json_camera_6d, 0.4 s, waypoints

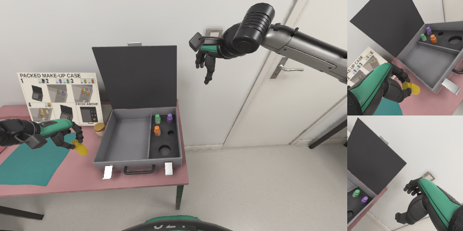R 104 -153 467, -4 49 87, -22 -85 47, 65, tips 15 6 124, 21 87 125, 4 87 125, -12 88 122, -27 89 109. L -365 100 488, 0 69 72, -27 69 -67, 15, tips 15 -31 124, 24 -59 126, 6 -63 125, -10 -42 57, -22 -41 51. Base. Head -3 44. Camera 610, 0 -69 -72
{"right": {"position": [0.104, -0.153, 0.467], "rotation": [-0.975, 0.169, -0.143, -0.218, -0.853, 0.474], "gripper": 0.065, "thumb": [0.015, 0.006, 0.124], "index": [0.021, 0.087, 0.125], "middle": [0.004, 0.087, 0.125], "ring": [-0.012, 0.088, 0.122], "little": [-0.027, 0.089, 0.109]}, "left": {"position": [-0.365, 0.100, 0.488], "rotation": [0.963, 0.194, -0.189, -0.270, 0.693, -0.669], "gripper": 0.015, "thumb": [0.015, -0.031, 0.124], "index": [0.024, -0.059, 0.126], "middle": [0.006, -0.063, 0.125], "ring": [-0.010, -0.042, 0.057], "little": [-0.022, -0.041, 0.051]}, "base": [0.000, 0.000, 0.000], "head": [-0.052, 0.769]}

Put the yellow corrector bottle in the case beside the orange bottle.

{"right": {"position": [0.103, -0.153, 0.467], "rotation": [-0.975, 0.169, -0.143, -0.218, -0.853, 0.475], "gripper": 0.065, "thumb": [0.015, 0.006, 0.124], "index": [0.021, 0.087, 0.125], "middle": [0.004, 0.087, 0.125], "ring": [-0.012, 0.088, 0.122], "little": [-0.028, 0.090, 0.110]}, "left": {"position": [-0.278, 0.065, 0.509], "rotation": [0.960, 0.200, -0.194, -0.279, 0.691, -0.667], "gripper": 0.000, "thumb": [0.016, -0.048, 0.119], "index": [0.022, -0.051, 0.123], "middle": [0.006, -0.053, 0.122], "ring": [-0.011, -0.042, 0.056], "little": [-0.022, -0.042, 0.051]}, "base": [0.000, 0.000, 0.000], "head": [-0.053, 0.768]}
